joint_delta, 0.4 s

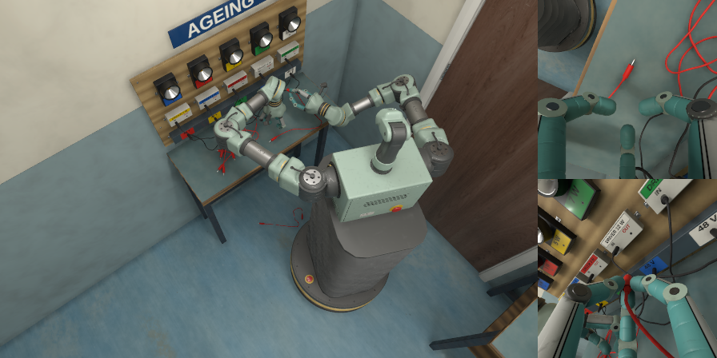R joints 82 12 -114 102 -13 -66 -55, 585 146 995, 74 67 0, 14 -15 -98, 7, tips 0 -12 147, 11 6 146, -8 6 147. L joints 88 46 -91 102 -126 106 107, 501 246 912, 1 0 -100, 10 100 0, 30, tips 0 23 132, 20 -11 133, -20 -11 132. Torso joints 352. Base. Camera -465 433 2298, 45 -6 -89, -21 -98 -3

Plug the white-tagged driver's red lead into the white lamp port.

R455367617305648424505493t500510495i491493495m510491493 L418532502518463439567499i499499500m500500500 B500500500
